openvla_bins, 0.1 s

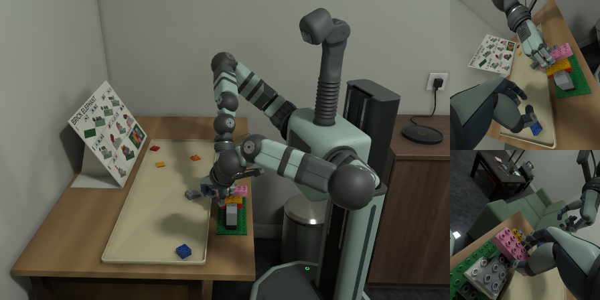R 12 122 1246, 0 88 47, 1 47 -88, 26, tips 14 20 105, 20 59 105, 5 58 105, -8 36 47. L -26 144 1097, 0 88 48, 55 40 -73, 6, tips 14 -26 90, 15 -53 92, 5 -37 62, -8 -34 56. Base. Camera 1586, 0 -88 -48

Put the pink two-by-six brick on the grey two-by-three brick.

128 127 128 128 128 128 90 129 127 128 128 130 128 128 130 128 128 128 128 128 128 128 128 128 128 21 128 128 128 128 128 128 128 128 128 128 128 128 128 128 128
